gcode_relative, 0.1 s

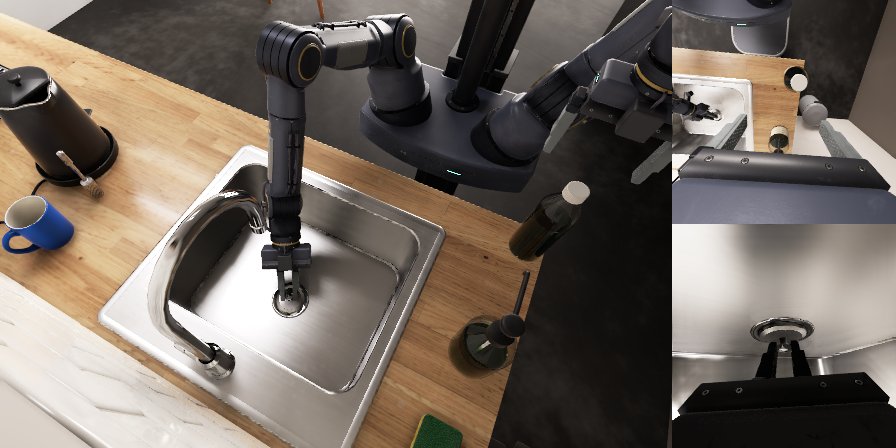R 620 -165 768, 62 36 -70, -50 86 0, 19. L 382 231 1235, 0 0 -100, 0 100 0, 104. Camera 844 84 1635, -44 -24 -86, -47 88 0

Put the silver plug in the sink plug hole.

T1 G91 G1 X0.0 Y0.0 Z0.0 A0.0 B0.0 C0.0 S58.8
T2 G91 G1 X-0.4 Y-0.3 Z0.5 A0.0 B0.0 C0.0 S70.7
